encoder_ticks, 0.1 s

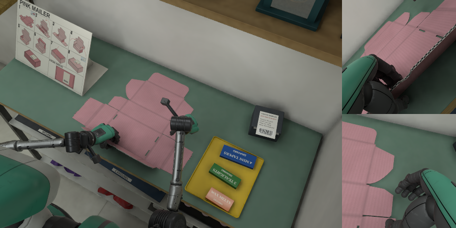R joints 45 22 -20 85 26 -86 49, 622 -195 66, -7 36 -93, 89 -40 -22, 50, tips 15 14 125, 21 79 126, 4 80 126, -12 80 122, -27 82 109. L joints 43 39 -62 118 15 -64 49, 479 32 18, 17 -6 -98, -91 36 -18, 10, tips 15 -31 123, 21 -58 125, 4 -54 124, -12 -52 122, -27 -54 109. Torso joints 239. Base. Camera 2 -426 1208, 50 21 -84, 40 -91 1
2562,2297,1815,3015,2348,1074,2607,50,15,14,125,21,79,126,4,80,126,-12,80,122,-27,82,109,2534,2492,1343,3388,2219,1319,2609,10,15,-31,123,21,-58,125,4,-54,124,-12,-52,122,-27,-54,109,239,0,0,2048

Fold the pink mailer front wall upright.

2574,2288,1857,2984,2364,1050,2658,50,15,14,125,21,79,126,4,80,126,-12,79,122,-27,81,109,2531,2500,1348,3398,2224,1320,2613,0,18,-59,111,20,-42,118,4,-47,120,-12,-53,122,-27,-55,109,239,0,0,2048
